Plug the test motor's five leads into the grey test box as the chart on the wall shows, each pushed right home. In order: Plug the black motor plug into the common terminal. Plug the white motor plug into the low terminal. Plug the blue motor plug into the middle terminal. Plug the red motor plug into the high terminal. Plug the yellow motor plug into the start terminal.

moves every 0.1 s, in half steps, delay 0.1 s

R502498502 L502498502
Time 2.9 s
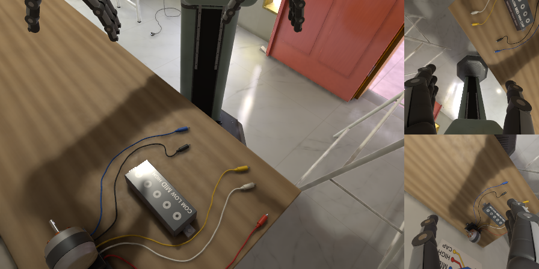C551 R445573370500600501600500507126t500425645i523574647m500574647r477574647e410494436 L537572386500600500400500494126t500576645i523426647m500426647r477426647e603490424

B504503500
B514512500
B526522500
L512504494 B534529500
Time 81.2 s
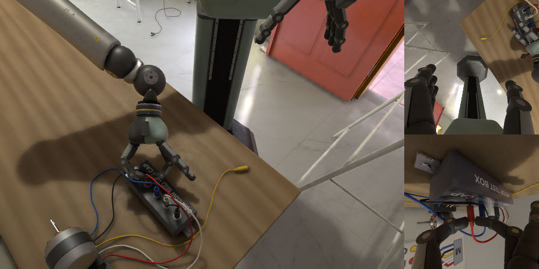C551 R480640325505556417600498504008t500486629i523602629m500512630r477602630e404565404 L553572369500600501400500494126t500576645i523426647m500426647r477426647e619490408

Rt500516490i500494505m500475483r500494505
Ri500494505m500476483r500494505
Ri500494505r500494505
Rt500516489i500493505m500475482r500493505
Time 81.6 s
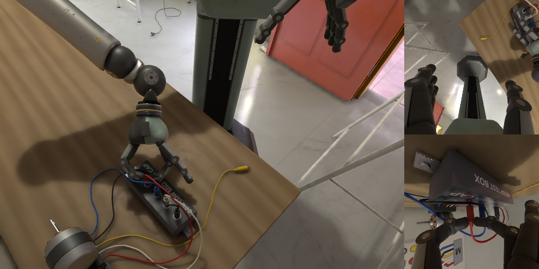C551 R480640325505556417600498504006t500486629i523595635m500511630r477595636e404565404 L553572369500600501400500494126t500576645i523426647m500426647r477426647e619490408

Ri500493505r500493505
Rt500517489i500493504r500493504
Ri500493504r500494504
R502502502
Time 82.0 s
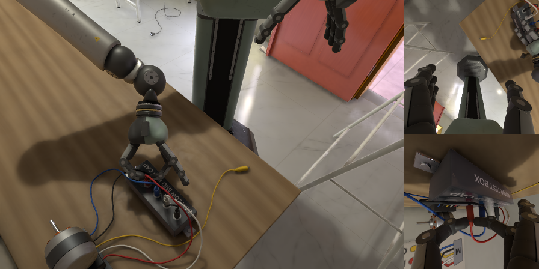C551 R480640325505556417600498504006t500486629i523586641m500511630r477587641e404565404 L553572369500600501400500494126t500576645i523426647m500426647r477426647e619490408

R504504504492500498500i500494503r500496502e502518502
R502506508484500498500r500498501e506534500
R498506510488500500500i500495502e506530496
R498506506494500502500i500496502r500498501
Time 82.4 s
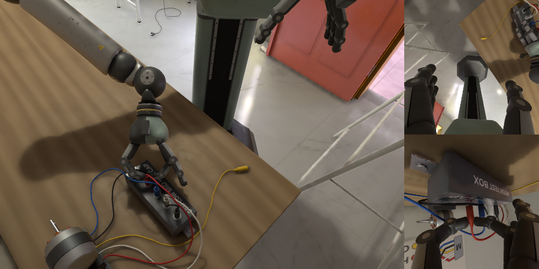C551 R480640326505549413600497504006t500486629i523580644m500510630r477584643e405569404 L553572369500600501400500494126t500576645i523426647m500426647r477426647e619490407

hold
hold
R502508504
R500512506e502512500
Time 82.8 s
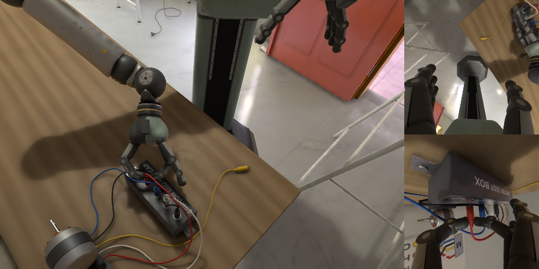C551 R480640326505548412600497504006t500486629i523578645m500510630r477582644e405570404 L553572369500600501400500494126t500576645i523426647m500426647r477426647e619490407

R500516506e500518506
R500516506e502518502
R500512504e502510500
hold
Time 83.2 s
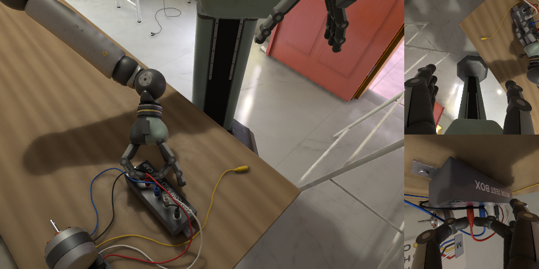C551 R480641326505548412600497504006t500486629i523578645m500511630r477582644e405573405 L553572369500600500400500494126t500576645i523426647m500426647r477426647e619490407

hold
hold
R500514506
R500518506
hold
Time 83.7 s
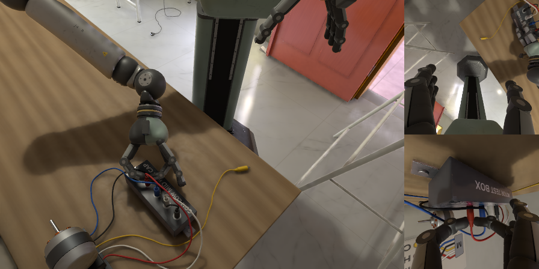C551 R480641326505547412600497504006t500486629i523578645m500511630r477582644e405573405 L553572369500600500400500494126t500576645i523426647m500426647r477426647e619490407

hold
R502510504
R500504502
R500502502
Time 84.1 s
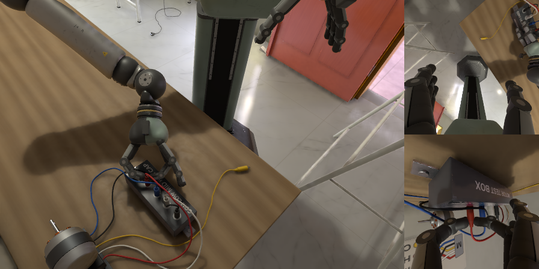C551 R480641326505548412600497504006t500486629i523578645m500511630r477582644e405573405 L553572369500600501400500494126t500576645i523426647m500426647r477426647e619490407

hold
hold
R502498502
hold
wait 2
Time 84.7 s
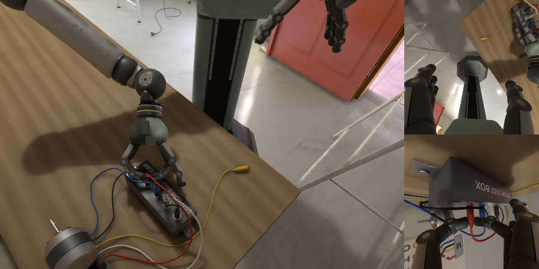C551 R480641326505548413600498504006t500486629i523578645m500510631r477581644e405572405 L553572369500600501400500494126t500576645i523426647m500426647r477426647e619490408

Rt500517488r500499500
Rt500513491i500505498m500479486r500503498
Rt500504496i500514492m500493494r500512493
Rt500495499i500519488m500505499r500517489
Rt500493500m500508500r500516488
Rt500493501i500513490m500509501r500510492
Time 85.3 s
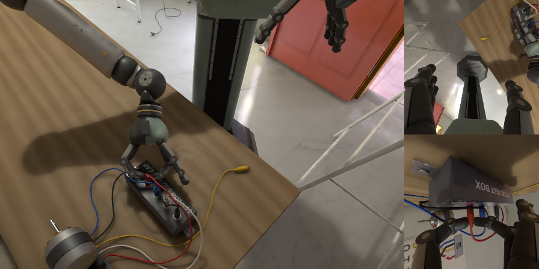C551 R480641326505548413600498504012t500483628i523595635m500514630r477596634e405572405 L553572369500600501400500494126t500576645i523426647m500426647r477426647e619490408

Rm500506501r500507495
Rt500498500m500502500
R502498504
R500498516
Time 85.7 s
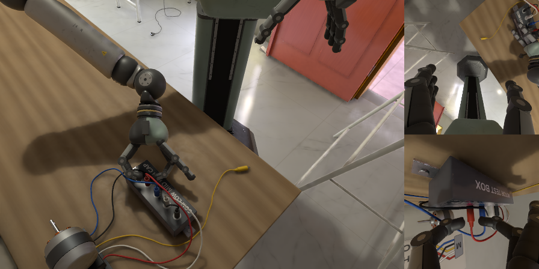C551 R480641326505548413600498504021t500479629i523602630m500519630r477602630e405572405 L553572369500600501400500494126t500576645i523426647m500426647r477426647e619490408

R500496530502500500500
R504492534506504496500e490506520
R510490530510508490500e488502524
R514490526514510488500e490490514
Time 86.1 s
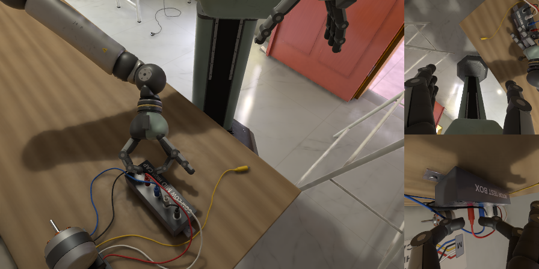C551 R480640331504551414600495502021t500479629i523602629m500519630r477602630e403573409 L553572369500600501400500494126t500576645i523426647m500426647r477426647e619490408

R514490524516510486500e494480506
R516492516514508488500e502484492
R512496510512508490500e512486476
R512498506512508490500e520490462
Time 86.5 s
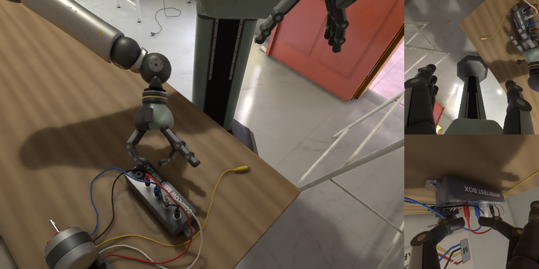C551 R483639335504559420599486495021t500479629i523602629m500519630r477602630e403570407 L553572369500600501400500494126t500576645i523426647m500426647r477426647e619490408

R510496504514508490500e524494458
R510498506514510490500e526498456
R514498506516512488500e532496450
R524496502526516480500e542488442
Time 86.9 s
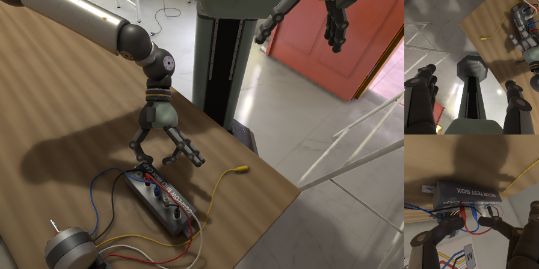C551 R486638336504568426597478486021t500479629i523602629m500519630r477602630e408568399 L553572369500600501400500494126t500576645i523426647m500426647r477426647e619490408

R532494500534522474500
R538494498538524472500
R540494498538524472500
R540494498538524472500
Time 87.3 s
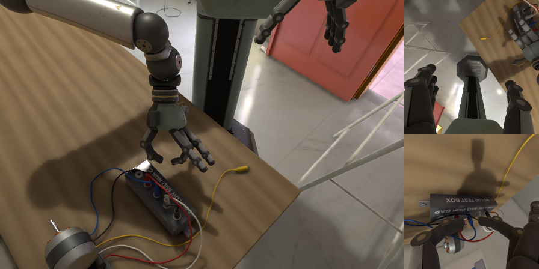C551 R492638336508582443588468466021t500479629i523602629m500519630r477602630e416565389 L553572369500600501400500494126t500576645i523426647m500426647r477426647e619490408

R542498500536524472500
R544500500536524472500
R546502502536524470500
R546504504536524470500
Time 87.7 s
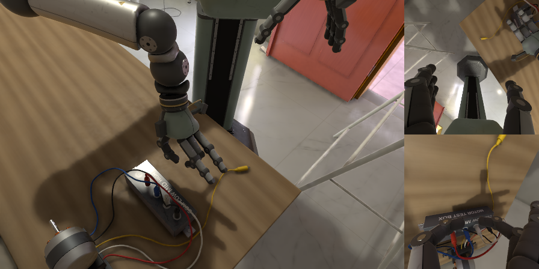C551 R501638336517592465573464441021t500479629i523602629m500519630r477602630e421565384 L553572369500600501400500494126t500576645i523426647m500426647r477426647e619490408

R546508508536522470500
R548510510536522472500
R550514512536524472500
R550516514534524470500e512524494
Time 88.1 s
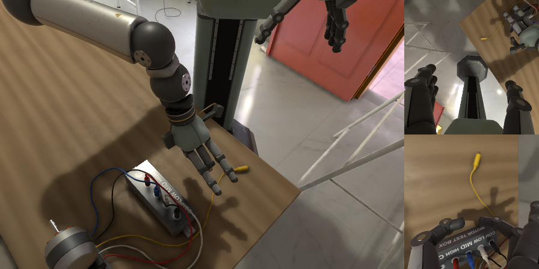C551 R512640338533593487553470421021t500479629i523602629m500519630r477602630e424569382 L553572369500600501400500494126t500576645i523426647m500426647r477426647e619490408

R550520518534522470500
R554520520534522470500
R552522520532522474500
R544518516522516482500
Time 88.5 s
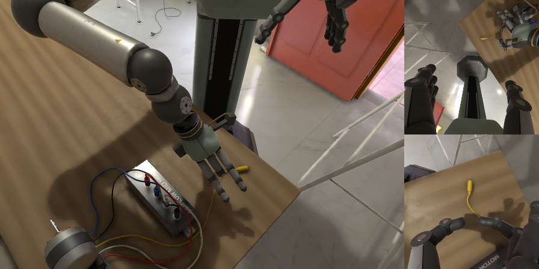C551 R525645342553584505530486406021t500479629i523602629m500519630r477602630e426576382 L553572369500600501400500494126t500576645i523426647m500426647r477426647e619490408

R532512512512508490500
R518504508
hold
R500498502500500498500
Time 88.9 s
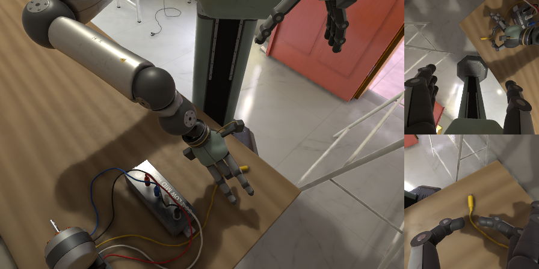C551 R529646344557582507526490404021t500479629i523602629m500519630r477602630e428579381 L553572369500600501400500494126t500576645i523426647m500426647r477426647e619490408

hold
hold
hold
hold
R500500504
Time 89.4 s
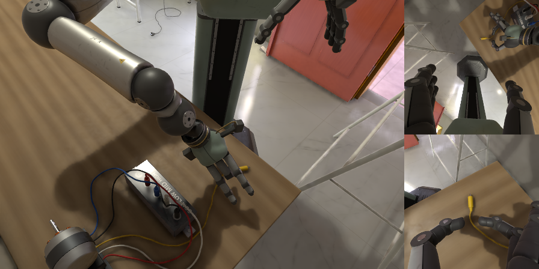C551 R529646343558581508526490404021t500479629i523602629m500519630r477602630e428580382 L553572369500600501400500494126t500576645i523426647m500426647r477426647e619490408

R498500504
hold
hold
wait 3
R516504502500502502500
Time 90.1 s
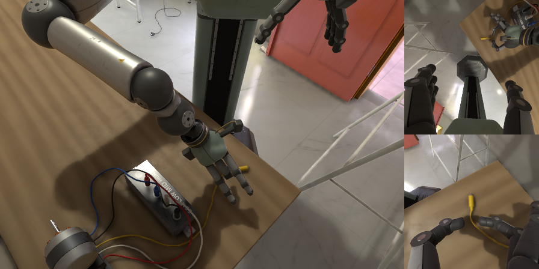C551 R529647344558581508526490404021t500479629i523602629m500519630r477602630e427580382 L553572369500600501400500494126t500576645i523426647m500426647r477426647e619490408

R532512504
R536520506
R532524504498502502500
R520526504
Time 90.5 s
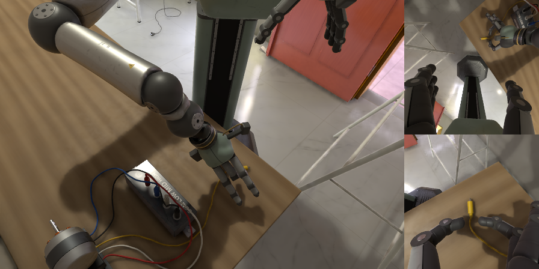C551 R535651344557582507525490404021t500479629i523602629m500519630r477602630e432583379 L553572369500600501400500494126t500576645i523426647m500426647r477426647e619490408

R508526504
R500522502
R500514502
R500506502
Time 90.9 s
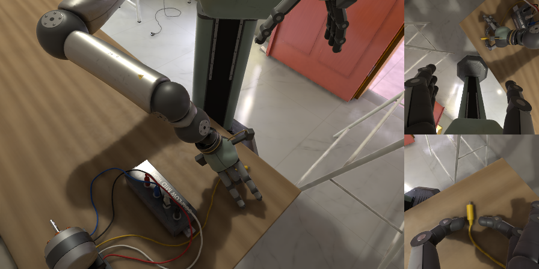C551 R536656344557582506525490404021t500479629i523602629m500519630r477602630e433585380 L553572369500600501400500494126t500576645i523426647m500426647r477426647e619490408

hold
hold
R502500502t500504500m500497500
Rt500506500m500495500
hold
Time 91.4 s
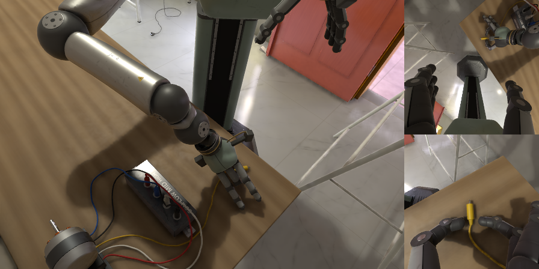C551 R536656344557582506525490404019t500481628i523602629m500518630r477602630e434585380 L553572369500600501400500494126t500576645i523426647m500426647r477426647e619490408

R502500502m500495500
Rt500503500m500495500
Rt500502501
Rt500503500m500495500
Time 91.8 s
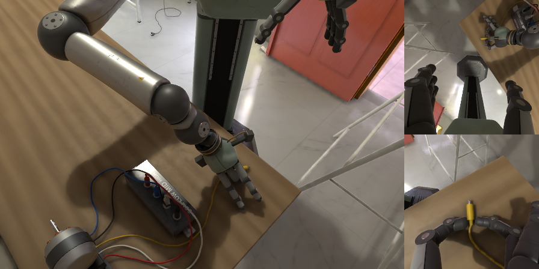C551 R536656344557582506525490404007t500486628i523602629m500511630r477602630e434585380 L553572369500600501400500494126t500576645i523426647m500426647r477426647e619490408

Rt500503500m500495500
Rt500502498i500500501m500495497r500501499
Rt500508494i500495504m500486490r500498502
R502498502t500514490i500494505m500478482r500495504
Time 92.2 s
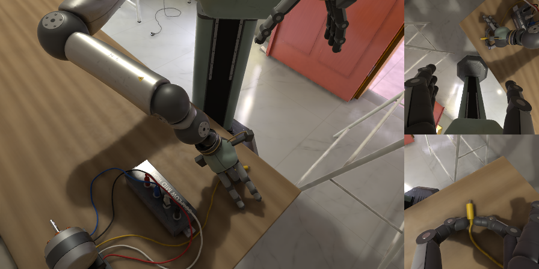C551 R536656344557582506525490404006t500486629i523602630m500510631r477601631e434585380 L553572369500600501400500494126t500576645i523426647m500426647r477426647e619490408

R502484502i500492507m500478484r500492506
R500466502t500513491i500495504m500479484r500493506e498480494
R500442502498498500500t500512492i500496503m500481487r500494505e496468492
R500424500494496504500t500508494i500495503m500487491r500493504e500460488
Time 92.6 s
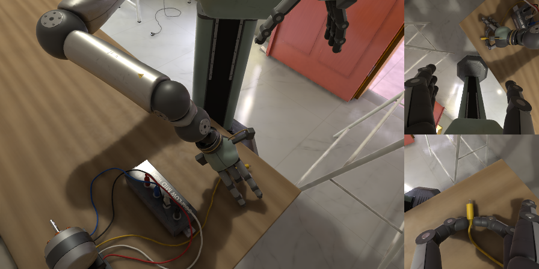C551 R536651344557582506525490404006t500486629i523593637m500510630r477594636e433581379 L553572369500600501400500494126t500576645i523426647m500426647r477426647e619490408

R500406502486488510500t500507495m500489493r500494504e508448480
R498396502478482516500r500497502e512432476
R486396500472478522500i500496502m500488492e512420478
R468400498468474524500t500508495i500495503e502398486
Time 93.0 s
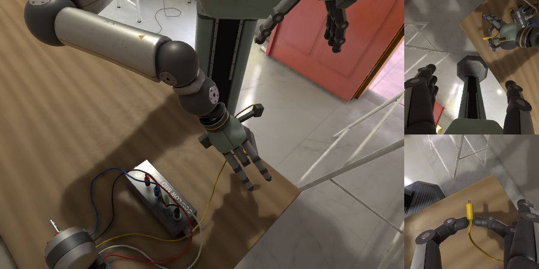C551 R535631344549587500535480409006t500486629i523588640m500510631r477585642e434567375 L553572369500600501400500494126t500576645i523426647m500426647r477426647e619490408

R444420496466472526500i500495503e482386506
R422442494466472526500t500507495i500496502m500489493e468400524
R412466494466472528500e462428532
R412482492464472528500e462458534
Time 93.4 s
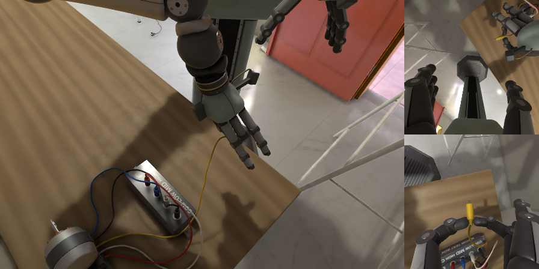C551 R518616342531593483561466428006t500486629i523582644m500510631r477586642e427547380 L553572369500600501400500494126t500576645i523426647m500426647r477426647e619490408

R414494492464472528500i500498501
R418500494466472526500
R422504494466472528500
R424508494464472528500
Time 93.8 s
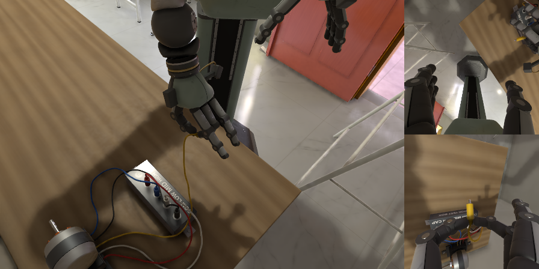C551 R500616340519591463581464453006t500486629i523580644m500510631r477586642e418545388 L553572369500600501400500494126t500576645i523426647m500426647r477426647e619490408

R428508494464472528500
R428512496464474528500
R432514494464474526500
R436518494464472526500
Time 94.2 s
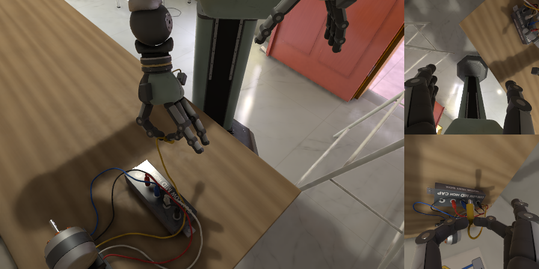C551 R484619337512581443594472480006t500486629i523580645m500510631r477586642e407551400 L553572369500600501400500494126t500576645i523426647m500426647r477426647e619490408

R444528494464472528500
R456536494464474526500t500509494m500486491
R472540494470476524500t500511492i500499500m500483488
R484540494474480520500t500513491m500481486
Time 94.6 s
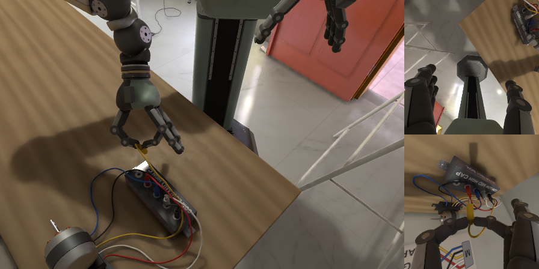C551 R475626335511567427599488504006t500486629i523579645m500510630r477586642e397560417 L553572369500600501400500494126t500576645i523426647m500426647r477426647e619490408

R494540496478484516500t500514490i500499500m500479484
R496536496482488514500t500515489i500499500m500477482
R500530496488490510500
R502516498494494504500t500516490i500499500m500477484
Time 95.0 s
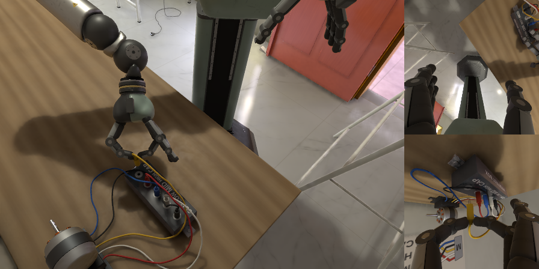C551 R473634333512558420599499514006t500486629i523578645m500510630r477586642e395565423 L553572369500600501400500494126t500576645i523426647m500426647r477426647e619490408

Rt500514491m500479486
R504498502498498500500t500511494i500497501m500485491r500501500
Rt500509495i500498501m500487493
Ri500500501r500501499
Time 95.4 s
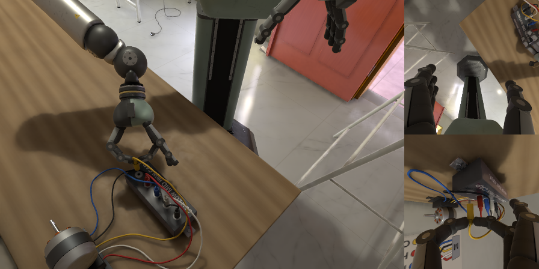C551 R474634333513557419599500516006t500486630i523576646m500510631r477586642e395566423 L553572369500600501400500494126t500576645i523426647m500426647r477426647e619490408

Ri500501500r500500499
Rm500487492r500498501
Rr500496502
R502496502r500495503
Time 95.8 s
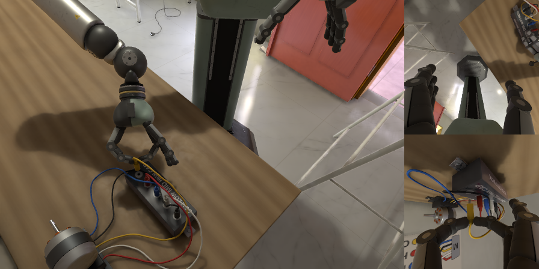C551 R474634333513557419599500516006t500486630i523577646m500510631r477586642e395566423 L553572369500600501400500494126t500576645i523426647m500426647r477426647e619490408

hold
hold
hold
hold
hold
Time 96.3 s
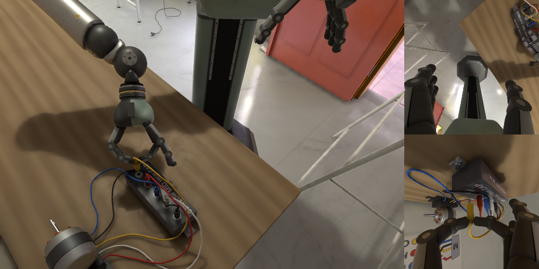C551 R474634333513557419599500516006t500486630i523577646m500510631r477581644e395565423 L553572369500600501400500494126t500576645i523426647m500426647r477426647e619490408

hold
R506506504496500502500
R504512504492500502500
R502514504492500502500
R500510504
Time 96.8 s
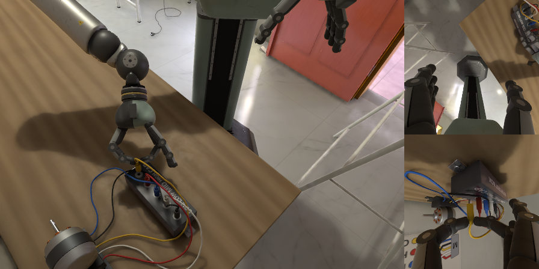C551 R474636333513554417599501516006t500486630i523577646m500510631r477581644e396568423 L553572369500600501400500494126t500576645i523426647m500426647r477426647e619490408

R502508502
R502508502498500500500
R502508502
R502504502
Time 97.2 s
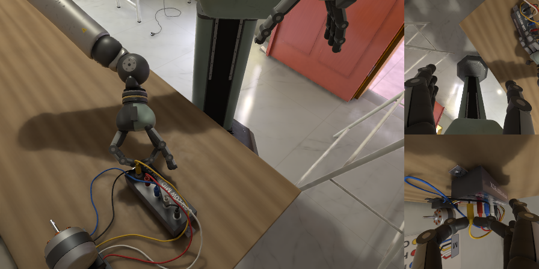C551 R474638333513553416599501516006t500486630i523577646m500510631r477581644e396569422 L553572369500600501400500494126t500576645i523426647m500426647r477426647e619490408

R502504504
R502504504t500509493i500501499m500486491
Rt500511492m500483489
Rt500513491m500481487
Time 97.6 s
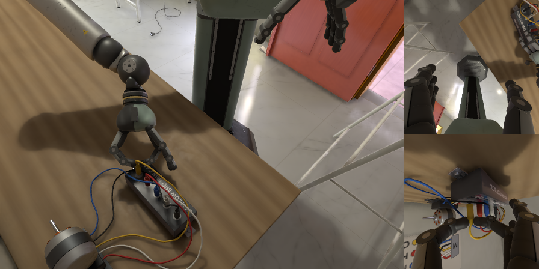C551 R474639333513553416599501516006t500486629i523577645m500510631r477581644e396569422 L553572369500600501400500494126t500576645i523426647m500426647r477426647e619490408

Rt500514490m500479485
Rt500515489m500477483
R500502502t500517488m500475481
hold
R500504502
R502506502
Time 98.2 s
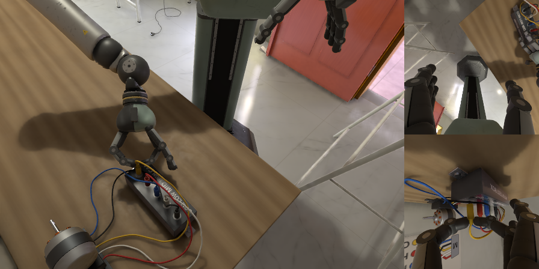C551 R474639333513553416599501516006t500486629i523578645m500510631r477581644e396569422 L553572369500600501400500494126t500576645i523426647m500426647r477426647e619490408

hold
R502506504
hold
R502508502
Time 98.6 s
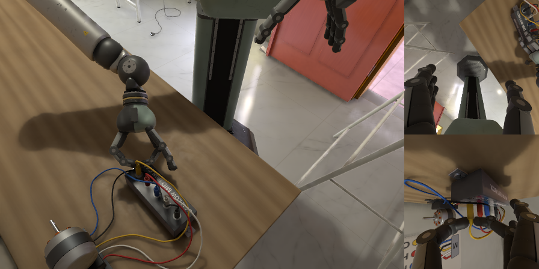C551 R474639334513553416599501516006t500486629i523578645m500510631r477581644e396570421 L553572369500600501400500494126t500576645i523426647m500426647r477426647e619490408

R500508502
hold
hold
R502508502
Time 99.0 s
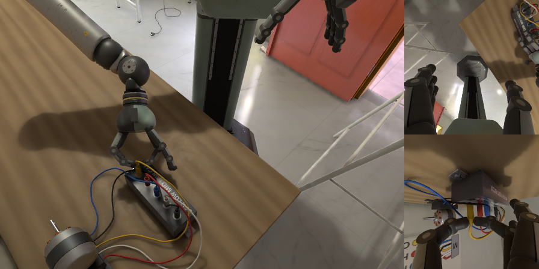C551 R474639334513552416599501516006t500487629i523578645m500510631r477581644e396570421 L553572369500600501400500494126t500576645i523426647m500426647r477426647e619490408

R502510502
hold
R502512504
R502510504
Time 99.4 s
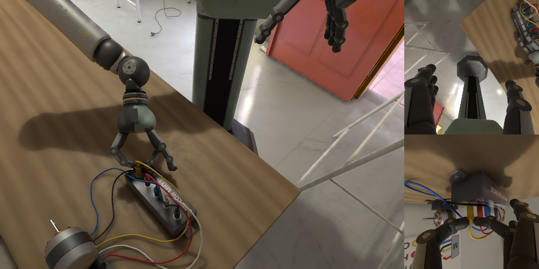C551 R474640333513552416599501516006t500486629i523578645m500510631r477581644e397570421 L553572369500600501400500494126t500576645i523426647m500426647r477426647e619490408

R502510504
R502510504
hold
R502512504
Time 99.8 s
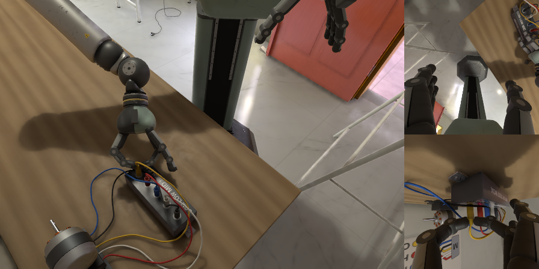C551 R474640333513552416599501515006t500486629i523578645m500510631r477581644e397570421 L553572369500600501400500494126t500576645i523426647m500426647r477426647e619490408

hold
hold
R502502504
R502496502
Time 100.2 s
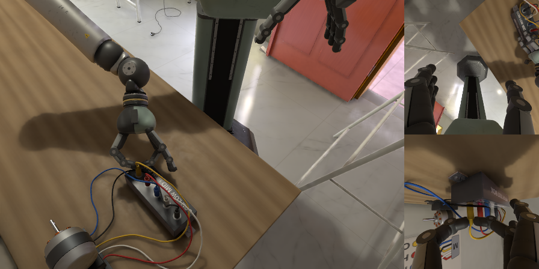C551 R474640333513553416599501516006t500486630i523578645m500510631r477581644e397570421 L553572369500600501400500494126t500576645i523426647m500426647r477426647e619490408

R502494502
hold
Rt500514490i500499501m500479485
hold
Rt500511492m500482489
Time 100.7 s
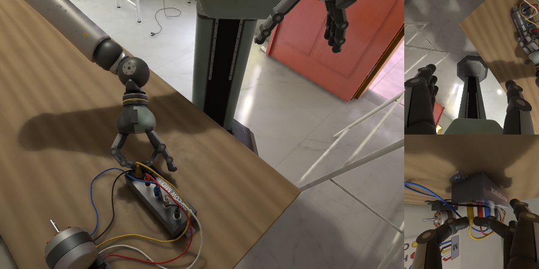C551 R474640333513553416599501516006t500487630i523577645m500510631r477581644e396570421 L553572369500600501400500494126t500576645i523426647m500426647r477426647e619490408

R502496502t500504498i500500499m500493497
R502498504t500499500m500500501
R500496516i500501499m500501500
R496492528t500499500
